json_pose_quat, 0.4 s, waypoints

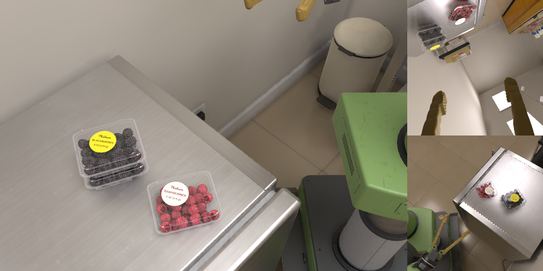R -101 -391 263, 76 -65 -7, 64 73 25, 96. Camera 517 -509 715, -60 -1 -80, 0 100 -1
{"arm": {"position": [-0.101, -0.391, 0.263], "rotation": [0.665, 0.337, 0.649, -0.153], "gripper": 0.096}}

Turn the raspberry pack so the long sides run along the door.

{"arm": {"position": [-0.102, -0.389, 0.268], "rotation": [0.659, 0.354, 0.646, -0.153], "gripper": 0.076}}
